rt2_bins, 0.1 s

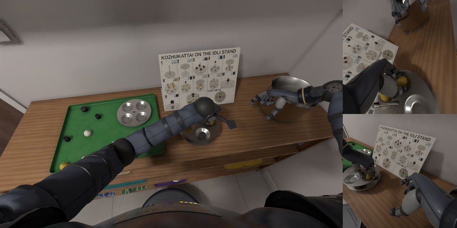R 463 -419 153, -19 46 -87, 93 38 0, 52, tips 15 1 125, 15 92 126, 6 44 74, -10 40 66, -21 39 60. L 462 -214 81, 0 0 -100, -73 69 0, 14, tips 14 -26 124, 15 -65 125, 7 -45 65, -10 -42 57, -22 -41 52. Base. Head -3 55. Camera 122 -5 640, 57 -3 -82, -6 -100 0

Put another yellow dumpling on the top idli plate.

0 128 128 128 128 128 128 117 128 128 128 128 128 128 128 128 128 128 128 128 128 128 128 129 128 129 128 128 128 217 128 130 128 128 126 128 128 128 128 128 128 128 128 128 128 128 128 128 128 128
